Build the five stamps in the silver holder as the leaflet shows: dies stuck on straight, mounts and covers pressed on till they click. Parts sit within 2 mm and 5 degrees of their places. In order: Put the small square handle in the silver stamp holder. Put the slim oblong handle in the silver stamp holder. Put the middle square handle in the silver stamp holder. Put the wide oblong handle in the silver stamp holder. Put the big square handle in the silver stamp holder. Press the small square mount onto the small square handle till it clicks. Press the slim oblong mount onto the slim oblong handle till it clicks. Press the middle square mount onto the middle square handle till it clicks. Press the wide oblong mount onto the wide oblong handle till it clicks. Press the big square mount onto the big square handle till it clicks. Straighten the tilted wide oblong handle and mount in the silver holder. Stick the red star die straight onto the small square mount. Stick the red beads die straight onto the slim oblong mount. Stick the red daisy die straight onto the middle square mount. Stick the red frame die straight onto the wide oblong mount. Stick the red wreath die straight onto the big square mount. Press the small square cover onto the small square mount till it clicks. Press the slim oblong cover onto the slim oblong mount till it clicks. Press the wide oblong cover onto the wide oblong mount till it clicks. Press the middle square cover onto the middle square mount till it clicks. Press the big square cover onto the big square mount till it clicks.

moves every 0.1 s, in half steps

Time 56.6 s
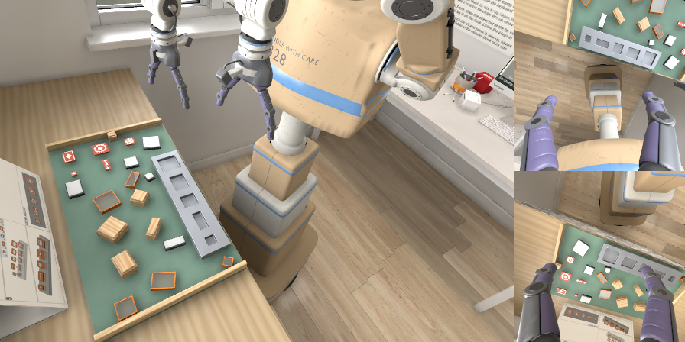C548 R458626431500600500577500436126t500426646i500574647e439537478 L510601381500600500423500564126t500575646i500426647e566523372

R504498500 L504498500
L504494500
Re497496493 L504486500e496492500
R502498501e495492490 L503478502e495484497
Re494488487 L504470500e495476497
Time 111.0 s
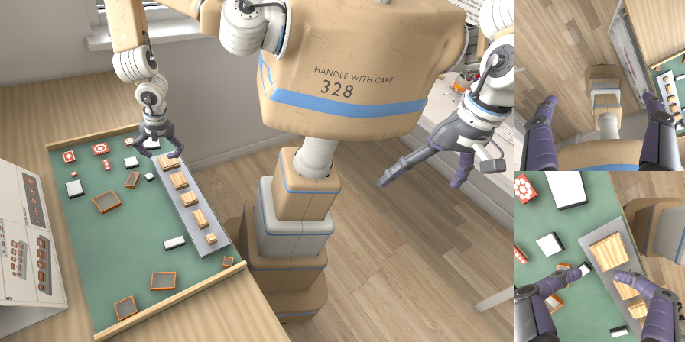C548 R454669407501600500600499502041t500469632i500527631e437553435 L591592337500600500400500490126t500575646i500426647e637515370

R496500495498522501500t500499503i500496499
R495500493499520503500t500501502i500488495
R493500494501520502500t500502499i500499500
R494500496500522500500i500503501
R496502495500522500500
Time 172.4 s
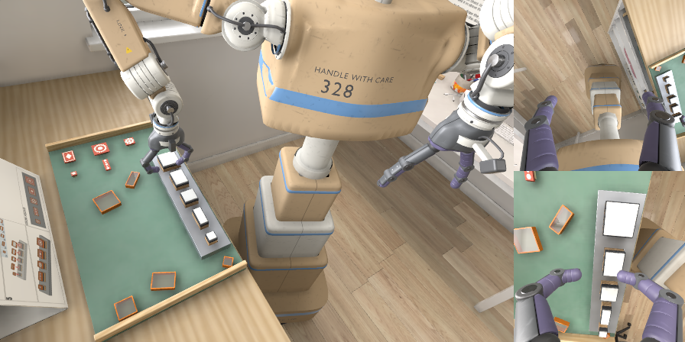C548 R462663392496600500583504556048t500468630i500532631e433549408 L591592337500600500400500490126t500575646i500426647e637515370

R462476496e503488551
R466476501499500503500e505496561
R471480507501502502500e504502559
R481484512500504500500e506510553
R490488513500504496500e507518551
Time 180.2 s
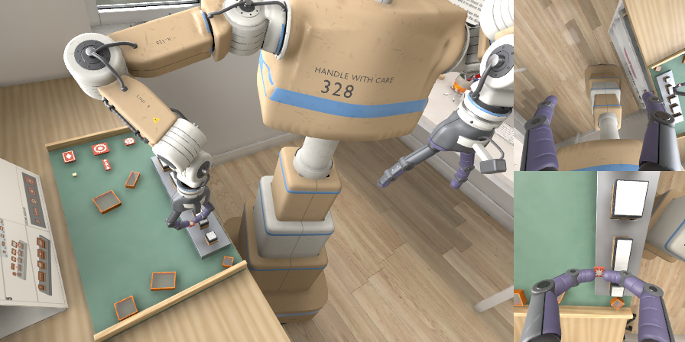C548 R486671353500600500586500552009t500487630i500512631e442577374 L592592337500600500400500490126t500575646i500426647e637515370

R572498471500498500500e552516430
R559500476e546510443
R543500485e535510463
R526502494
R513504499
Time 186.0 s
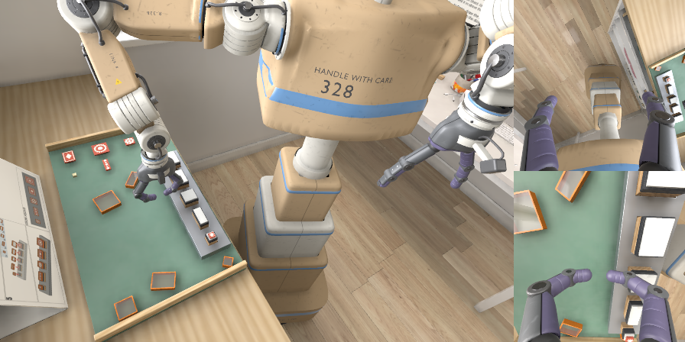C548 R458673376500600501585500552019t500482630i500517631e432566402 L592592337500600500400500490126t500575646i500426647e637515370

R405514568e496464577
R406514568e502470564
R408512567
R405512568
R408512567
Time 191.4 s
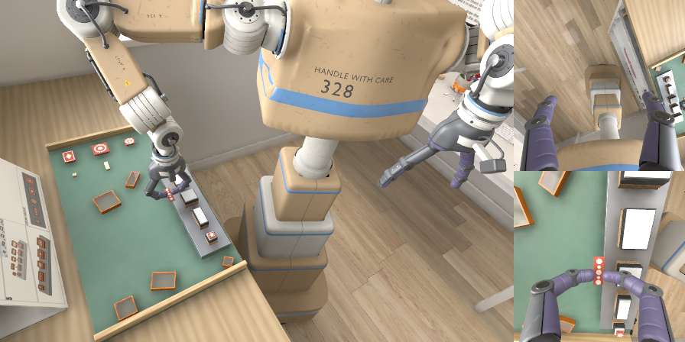C548 R469672375500600500586500551009t500486630i500512631e432567400 L591592337500600500400500490126t500575646i500426647e637515370

R574494460
R574494460
R575496461e536536408
R566498465
R550500474
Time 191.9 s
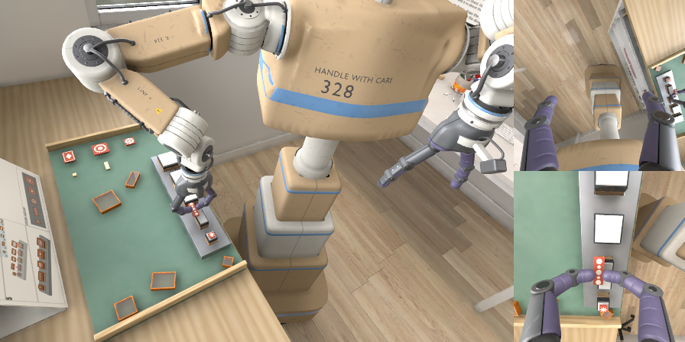C548 R486671364500600500586500551009t500486630i500512631e440577379 L592592337500600500400500490126t500575646i500426647e637515370

R535502484
R517502493
R506502500
hold
hold
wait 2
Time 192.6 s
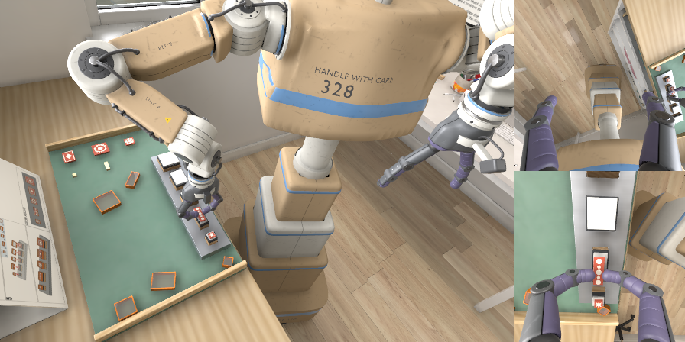C548 R489673362500600500586500551009t500486630i500512631e443580373 L591592337500600500400500490126t500575646i500426647e637515370

hold
hold
R503500503
R503502503
R503504503
R503502503
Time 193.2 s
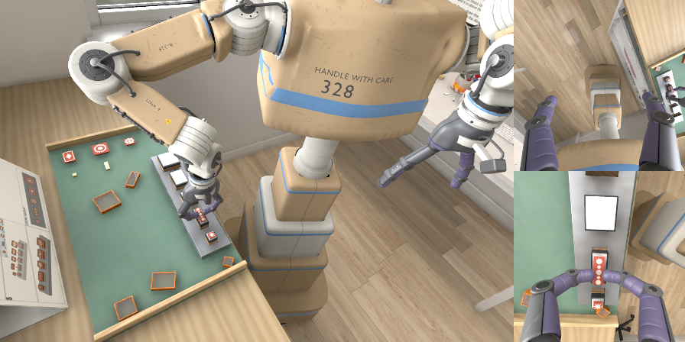C548 R490674362500600500586500551009t500486630i500512631e443580373 L591592337500600500400500490126t500575646i500426647e637515370

hold
R501500502t500503499i500494497
Rt500501500i500498499
Rt500499500i500501500
Rt500496500i500503500
hold
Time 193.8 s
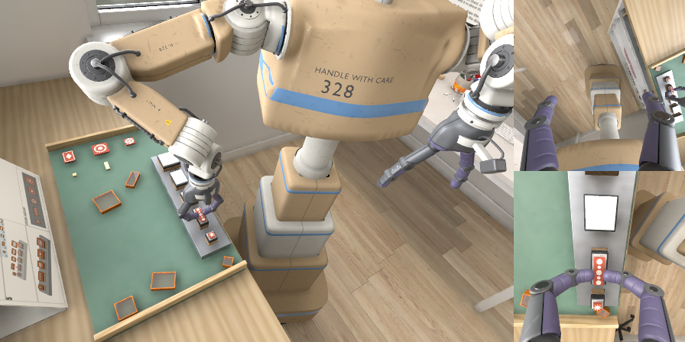C548 R490674362500600500586500551012t500484630i500513630e443580373 L591592337500600500400500490126t500575646i500426647e637515370

Rt500498500
hold
R503496503t500501500i500502500
hold
R503494501i500501500
hold
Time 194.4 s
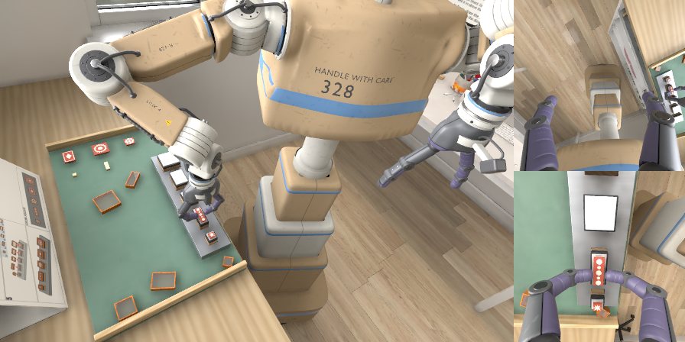C548 R490674363500600500586500551016t500483630i500516631e444580373 L591592337500600500400500490126t500575646i500426647e637515370

R501492502
R501490502t500505500i500495500
R503490503
R503492503t500505500i500495500
Rt500504500i500495500
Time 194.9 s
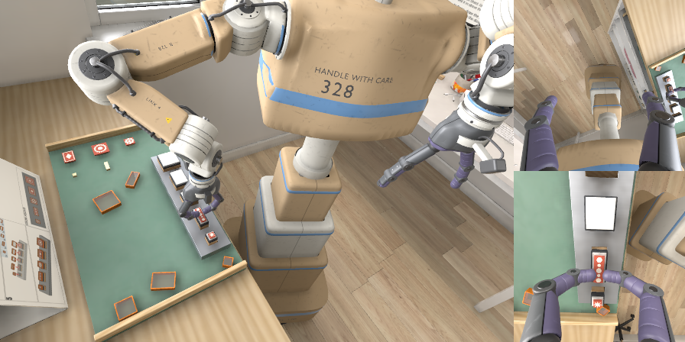C548 R490672362500600500586500551007t500488630i500512631e443580373 L591592337500600500400500490126t500575646i500426647e637515370

Rt500503500i500495500
Rt500503500i500495500
Rt500504500i500495500
R501502504t500504500
R501506504t500501499i500498499
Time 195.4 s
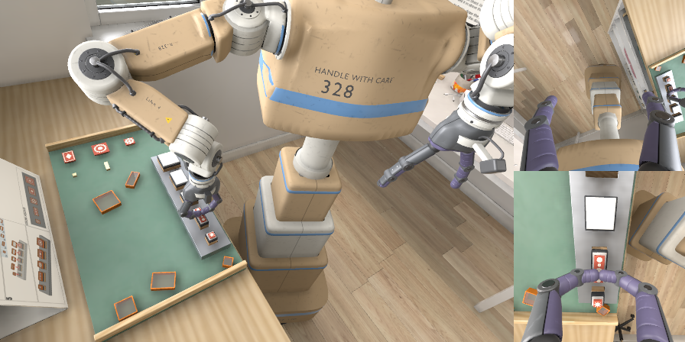C548 R490673363500600500586500551000t500493631i500506631e443580373 L591592337500600500400500490126t500575646i500426647e637515370

R503506501t500502498i500495497
R503506501498500501500t500503498i500494497
Rt500505498i500492496
hold
Rt500504498
hold
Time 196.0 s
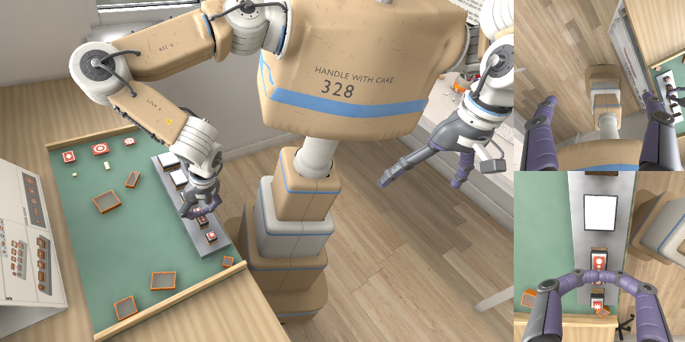C548 R490674363500600499586500551000t500493629i500505629e444580373 L591592337500600500400500490126t500575646i500426647e636515370

hold
R501496502i500493497
R499490503t500501500i500498499
R495486509t500497500i500503500
R488484518t500497501i500505501
R470486538502500499500
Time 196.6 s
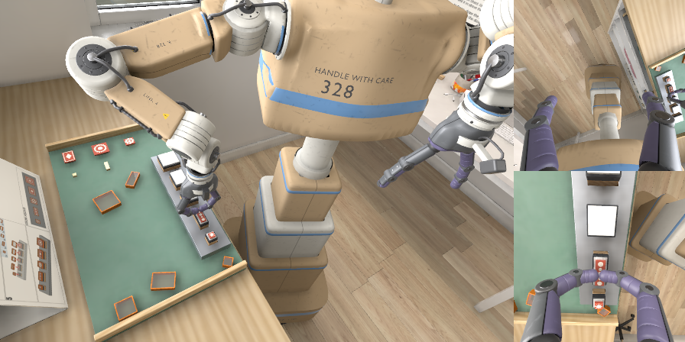C548 R487671365500600499586500551001t500491630i500508630e442579375 L591592337500600500400500490126t500575646i500426647e637515370

R450486559t500495500i500507500
R436488573500500500500t500484501i500516500
R428490583
R426492584
R427494581
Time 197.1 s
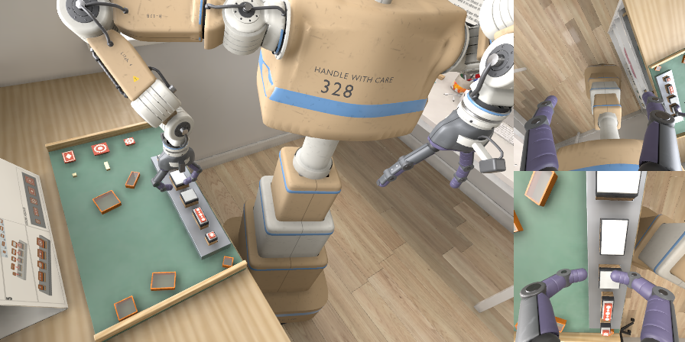C548 R470670384500600500586500551032t500475631i500524631e432567401 L591591337500600500400500490126t500575646i500426647e637515370

R427496581e498434615
R428498583t500500499e509440604
R426504584
R424506584
R426512584500498500500
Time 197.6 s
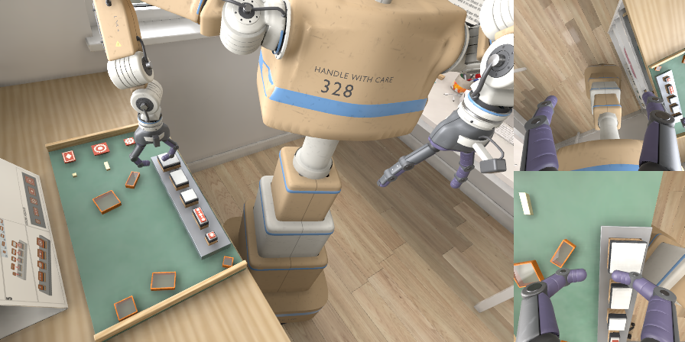C548 R450671405500600500586500551033t500475630i500525631e434552425 L591592337500600500400500490126t500575646i500426647e637515370

R428514583e515484543
R426518584
R426522584
R429524582
R431522575e503524525
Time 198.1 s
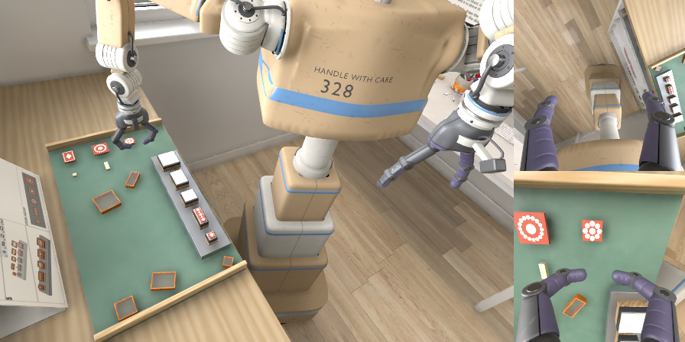C548 R431677426501600500585499552033t500475630i500525631e437551433 L591592337500600500400500490126t500575646i500426647e637515370

R443518562499498503500e515536554
R461516548e526538571
R481510529500500500500e519532548
R494504513
R499498503
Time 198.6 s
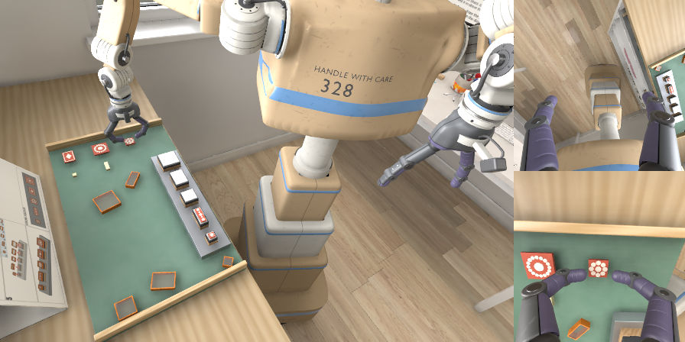C548 R423681435500600500585500552033t500475630i500525631e441558444 L592591337500600500400500490126t500575646i500426647e637515370

hold
hold
hold
R501502502e502510506
R501506502e504520511
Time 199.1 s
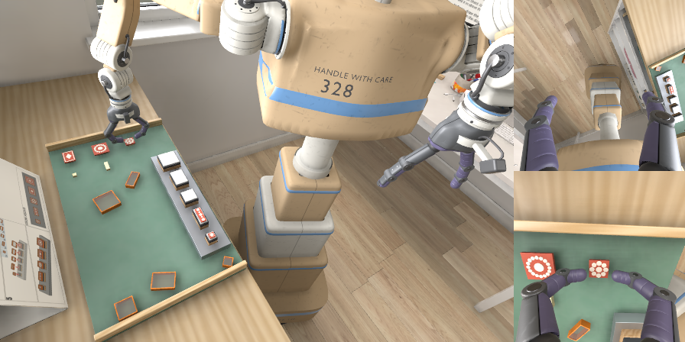C548 R423682434500600500585500552033t500475630i500525631e441558445 L591592337500600500400500490126t500575646i500426647e637515370

R501508502e505518513
R501508502e504520511
Re506518510
R503502501
hold
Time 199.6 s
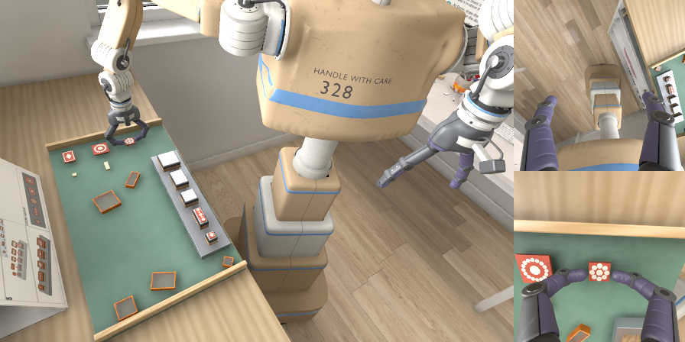C548 R423684434500600500585500552033t500475630i500525631e442562448 L592592337500600500400500490126t500575646i500426647e637516370

hold
Rt500505500i500495500
hold
Ri500495500
Rt500503500i500495500
Rt500498500i500499500
Rt500500499i500496498
